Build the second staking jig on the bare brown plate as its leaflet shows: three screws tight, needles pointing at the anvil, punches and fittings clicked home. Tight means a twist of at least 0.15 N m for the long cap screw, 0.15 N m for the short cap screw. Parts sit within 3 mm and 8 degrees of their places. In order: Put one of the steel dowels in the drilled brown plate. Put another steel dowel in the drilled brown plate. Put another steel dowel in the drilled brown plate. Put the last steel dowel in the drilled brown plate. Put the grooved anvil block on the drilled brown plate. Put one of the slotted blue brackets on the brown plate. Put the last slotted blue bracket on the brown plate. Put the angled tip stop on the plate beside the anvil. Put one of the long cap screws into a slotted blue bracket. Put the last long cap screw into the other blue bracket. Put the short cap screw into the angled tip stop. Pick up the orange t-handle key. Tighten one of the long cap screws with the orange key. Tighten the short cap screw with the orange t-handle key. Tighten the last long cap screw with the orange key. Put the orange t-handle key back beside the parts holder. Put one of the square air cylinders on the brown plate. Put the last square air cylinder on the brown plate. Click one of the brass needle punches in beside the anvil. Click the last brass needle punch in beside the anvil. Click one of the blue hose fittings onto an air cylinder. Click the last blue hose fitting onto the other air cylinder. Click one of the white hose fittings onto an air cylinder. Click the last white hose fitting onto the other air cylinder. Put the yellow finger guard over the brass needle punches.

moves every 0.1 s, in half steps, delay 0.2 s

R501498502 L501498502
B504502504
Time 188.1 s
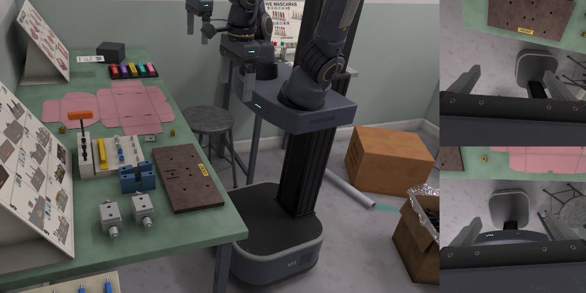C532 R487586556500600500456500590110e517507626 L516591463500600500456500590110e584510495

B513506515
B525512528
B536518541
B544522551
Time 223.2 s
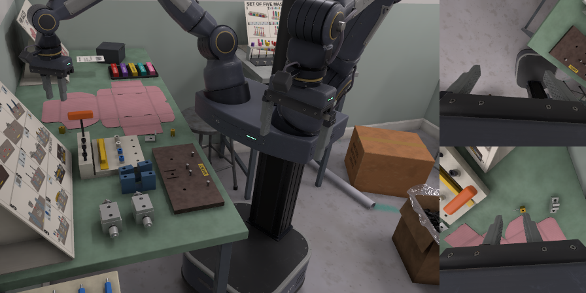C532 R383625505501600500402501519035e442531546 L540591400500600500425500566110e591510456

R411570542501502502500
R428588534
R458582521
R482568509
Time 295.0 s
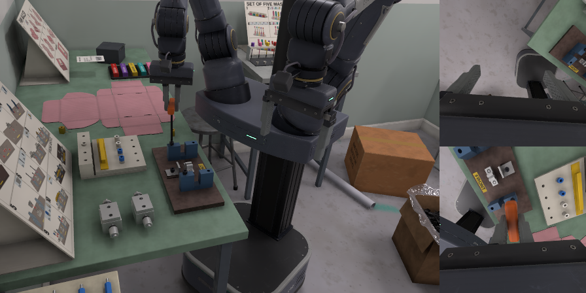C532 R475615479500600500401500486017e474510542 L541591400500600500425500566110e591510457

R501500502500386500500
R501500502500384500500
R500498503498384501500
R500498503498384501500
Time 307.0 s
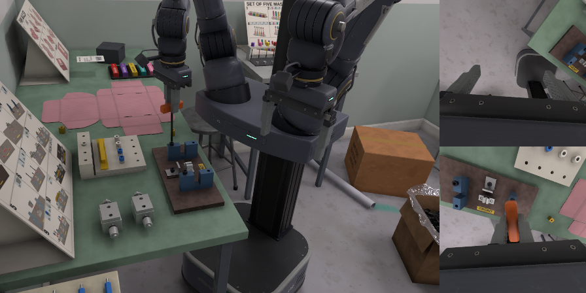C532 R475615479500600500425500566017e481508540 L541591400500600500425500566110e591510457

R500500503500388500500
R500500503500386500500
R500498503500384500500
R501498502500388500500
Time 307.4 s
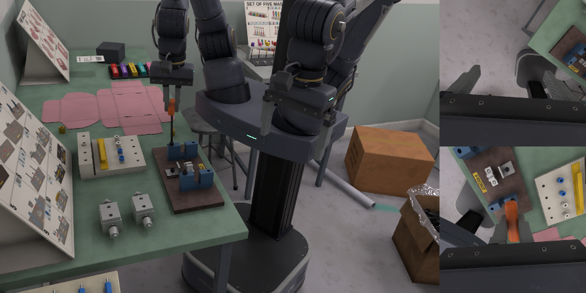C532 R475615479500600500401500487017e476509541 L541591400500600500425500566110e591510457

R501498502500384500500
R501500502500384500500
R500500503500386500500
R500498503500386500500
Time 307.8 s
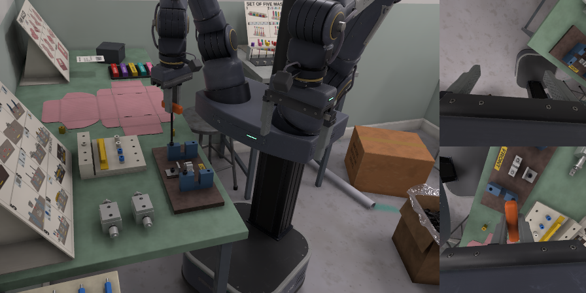C532 R475615479500600501447500415017e471511542 L541591400500600500425500566110e591510457

R501498502499384498500
R501500502499384498500
R501500502500386500500
R501498502498392501500
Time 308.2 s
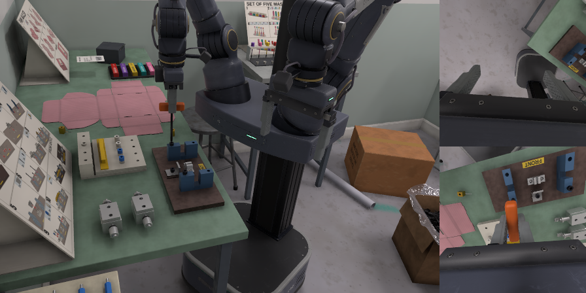C532 R475615479500600500531500405017e467513543 L541591400500600500425500566110e591510457

R500500503498434501500
R500504503500478500500
R501506502
R501506502
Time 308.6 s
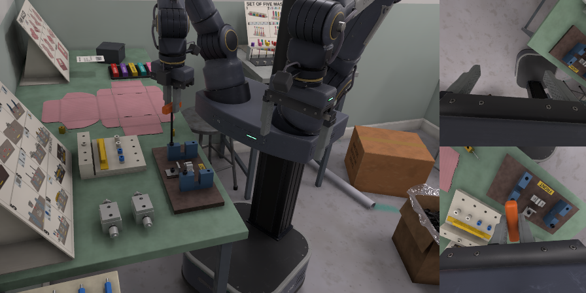C532 R475615479500600500586500449017e463515544 L541591400500600500425500566110e591510457

R501506502
R501506502
hold
hold
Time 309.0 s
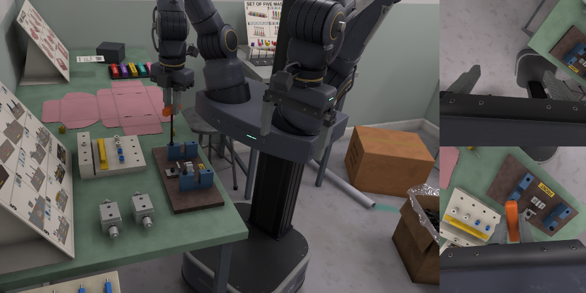C532 R475617479500600500587500450017e462516543 L541591400500600500425500566110e591510457

R500500503500544500500
R500502503500588500500
R501502502500600500500
R501502502500602500500
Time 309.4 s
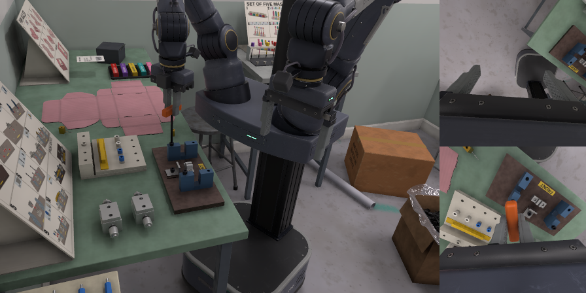C532 R475617479500600500579500439017e463515543 L541591400500600500425500566110e591510457

R500502503500604500500
R500500503500602500500e526488495
R500500503500604500500
R502502503501606502500
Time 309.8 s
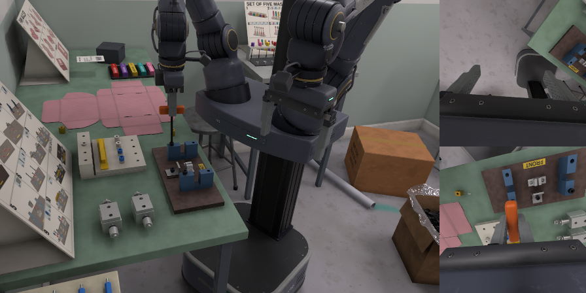C532 R475617478500600500523500403017e467513542 L541591400500600500425500566110e591510457

R502502503501606502500
R500502503500602500500
R500502503500604500500
R500502503500604500500
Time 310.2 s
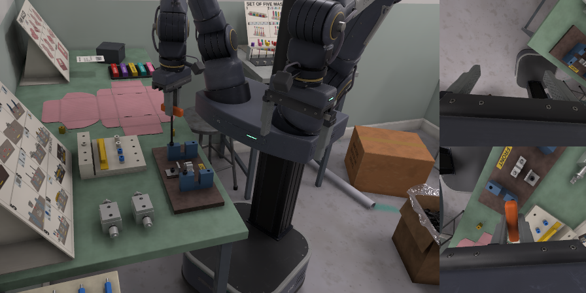C532 R475617478500600500439500421017e472511541 L541591400500600500425500566110e591510457

R501502504500604500500
R501500504500604500500
R501500504502602499500
R500502503502604499500
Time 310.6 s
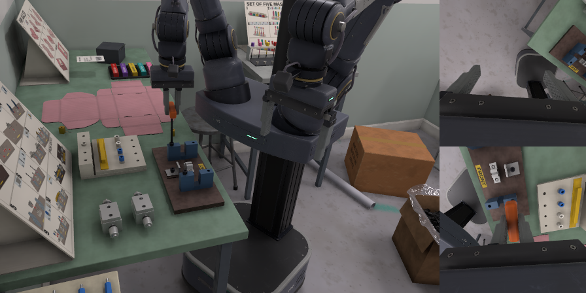C532 R475617478500600500401500487017e476509540 L541591400500600500425500566110e591510457

R502502503502604499500
R502502503502598499500
R502500503500574500500
R502500503500548500500
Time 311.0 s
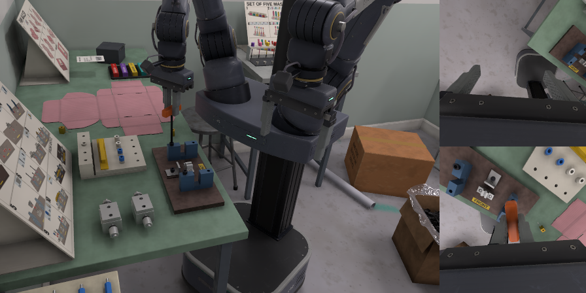C532 R475617478500600500421500561017e481508539 L541591400500600500425500566110e591510457

R501500504500538497500
R500500503500536497500
R502500503502536499500
R502500503500534500500
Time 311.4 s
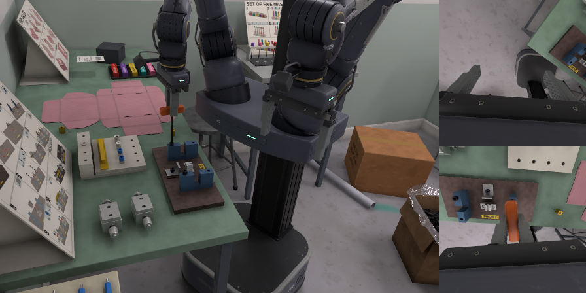C532 R475617479500600500455500589017e484508538 L541591400500600500425500566110e591510457

R502500503500534500500
R501500502502534499500
R501500502502534499500
R502500503499534498500
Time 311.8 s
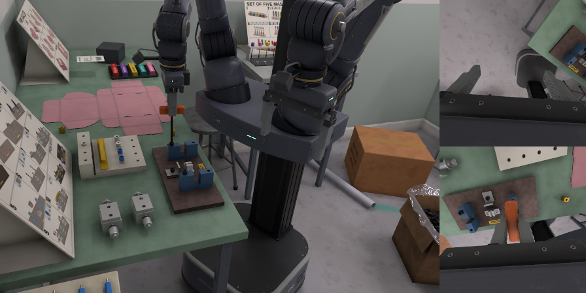C532 R475617479499600500481500598017e486507537 L541591400500600500425500566110e591510457

R502500503499528498500
R501498502500494500500
hold
hold
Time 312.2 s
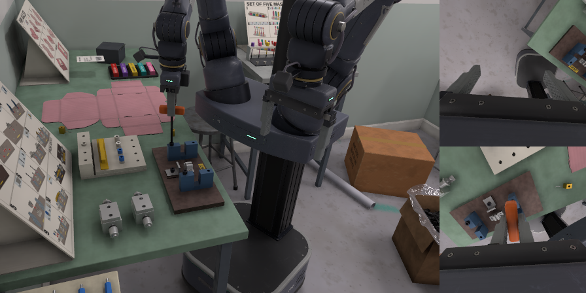C532 R475617479500600500503500600017e487507537 L541591400500600500425500566110e591510457

hold
hold
R500498503500490500500
R500496503500482500500
R500490503500486500500
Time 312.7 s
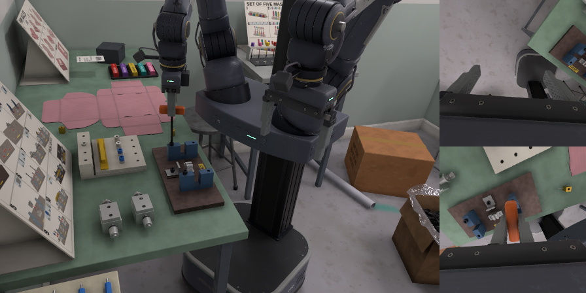C532 R475617478499600500496500600017e487507537 L541591400500600500425500566110e591510457

R501482502500488500500
R502480496500464500500
R501482489500434500500
R502492483500410500500
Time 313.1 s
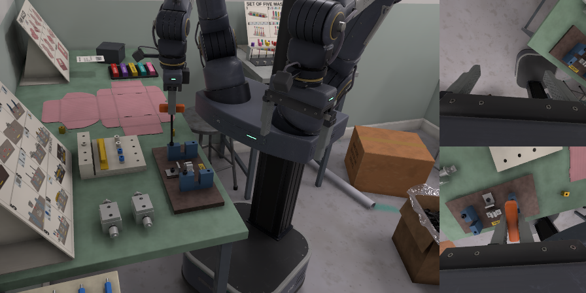C532 R475615478500600500485500599017e486507538 L541591400500600500425500566110e591510457

R504500479500398500500
R504506476500394500500
R504510479500394500500
R504510482498392501500
